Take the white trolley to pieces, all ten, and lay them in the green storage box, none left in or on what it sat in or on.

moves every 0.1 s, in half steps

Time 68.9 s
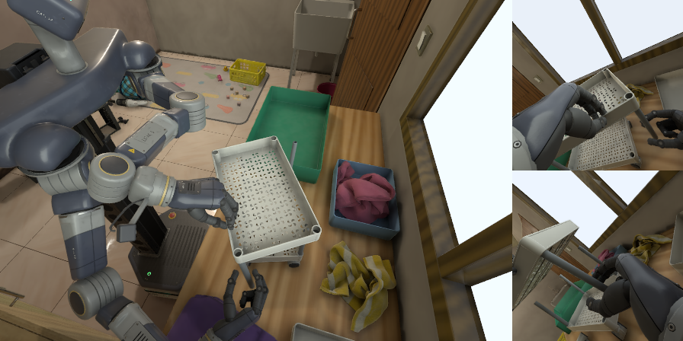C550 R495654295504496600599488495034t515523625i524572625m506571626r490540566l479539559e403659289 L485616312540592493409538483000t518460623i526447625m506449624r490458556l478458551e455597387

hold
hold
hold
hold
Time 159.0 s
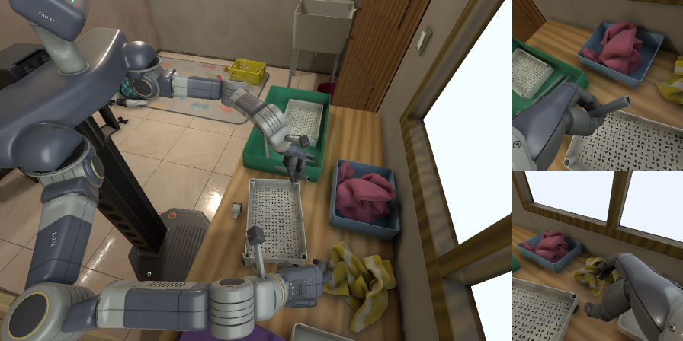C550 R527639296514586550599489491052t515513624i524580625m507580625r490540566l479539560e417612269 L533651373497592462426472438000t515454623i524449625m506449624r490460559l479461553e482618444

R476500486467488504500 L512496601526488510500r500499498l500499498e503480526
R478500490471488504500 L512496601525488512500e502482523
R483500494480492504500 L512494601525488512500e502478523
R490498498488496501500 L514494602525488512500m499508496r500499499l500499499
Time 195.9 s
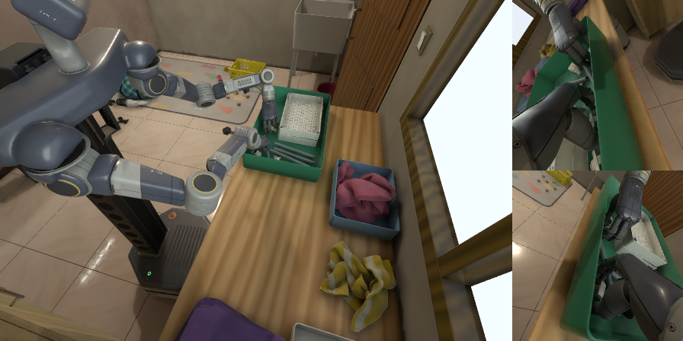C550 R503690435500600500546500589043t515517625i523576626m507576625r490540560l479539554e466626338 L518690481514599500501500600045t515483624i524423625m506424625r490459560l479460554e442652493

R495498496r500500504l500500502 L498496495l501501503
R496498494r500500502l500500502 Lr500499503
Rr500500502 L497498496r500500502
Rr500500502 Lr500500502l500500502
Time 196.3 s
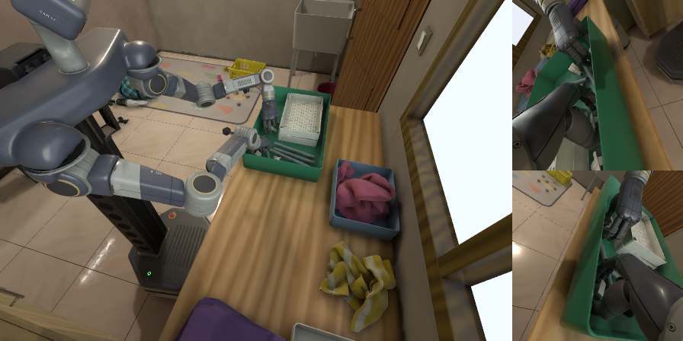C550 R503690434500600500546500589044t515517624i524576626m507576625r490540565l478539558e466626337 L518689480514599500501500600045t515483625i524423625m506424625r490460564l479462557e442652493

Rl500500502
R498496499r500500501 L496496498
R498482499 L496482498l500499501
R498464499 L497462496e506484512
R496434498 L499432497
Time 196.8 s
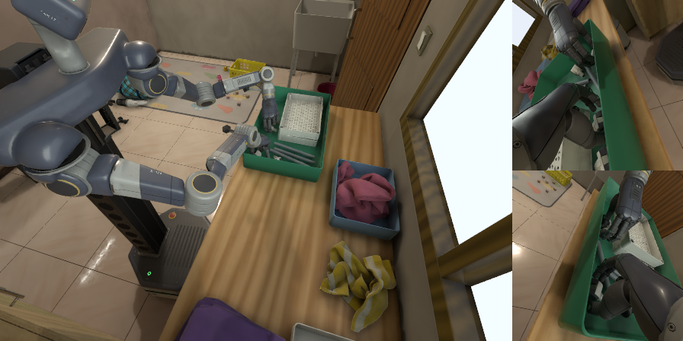C550 R503686434500600500547500589044t515517624i524576626m507576625r490540566l478539559e466624337 L518686480514599500501500600045t515483625i524423625m506424625r490459566l479461559e442651494

R495406497e511452496 L496406500
R487392500e511440496 L488394501
R476394504e507444499 L476394504e502452534
R460402510e505448503 L460400510e480442550
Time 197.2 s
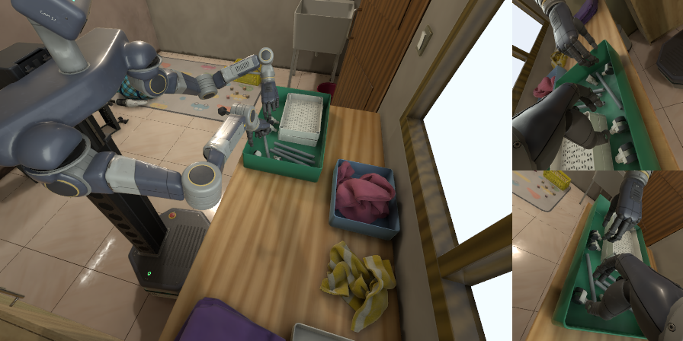C550 R501664435501600500547500589044t515517625i524576626m507576625r490540566l478539559e468613335 L516664481514599500501500600045t515483625i524423625m506424625r490459566l479461560e444642499

R447412513 L447410513e463440554
R451434510 L451434510e464450543
R466458506 L466458506e474466527
R483480503 L484480501e489480515
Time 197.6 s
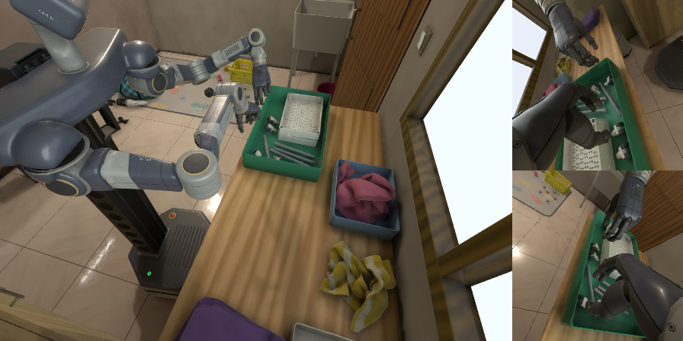C550 R491649437501600500546500589044t515517625i524576626m507576625r490540566l478539559e469604336 L506649483514599500501500600045t515483625i524423625m506424625r490459566l479461560e436632509

hold
hold
R499498497
hold
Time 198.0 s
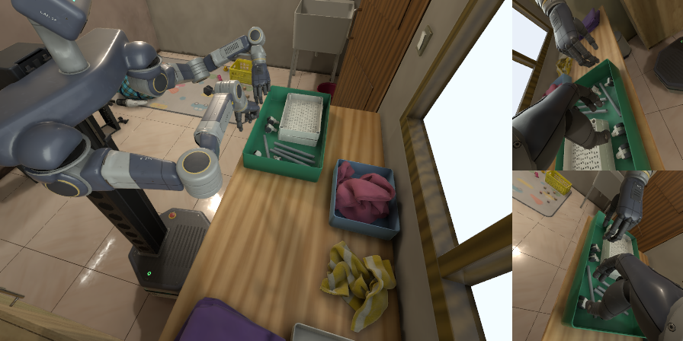C550 R491649438500600500546500589044t515517625i524576626m507576625r490540566l478539559e469604336 L506648483514599500501500600045t515483625i524423625m506424625r490459566l479461560e435631510

R496498498
hold
hold
hold
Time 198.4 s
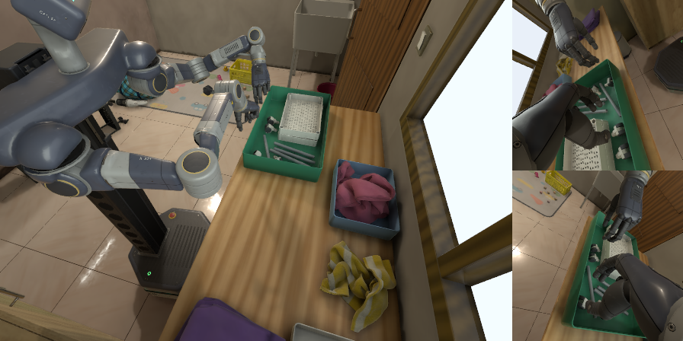C550 R491649438500600500546500589044t515517625i523576626m507576625r490540566l478539559e469604336 L506648483514599500501500600045t515483625i524423625m506424625r490459566l479461560e435631510

hold
hold
hold
hold
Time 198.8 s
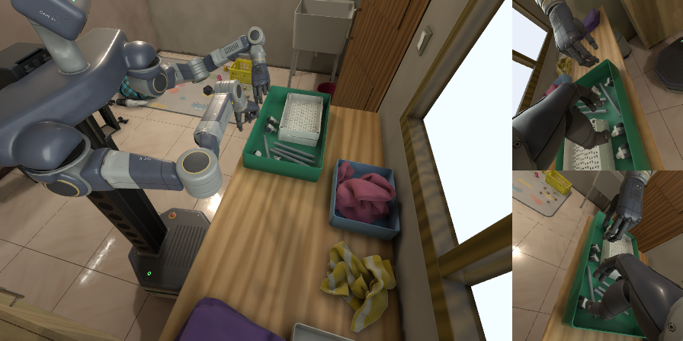C550 R491649438500600500546500589044t515517625i524576626m507576625r490540566l478539559e469604336 L506648483514599500501500600045t515483625i524423625m506424625r490459566l479461560e435631510

done
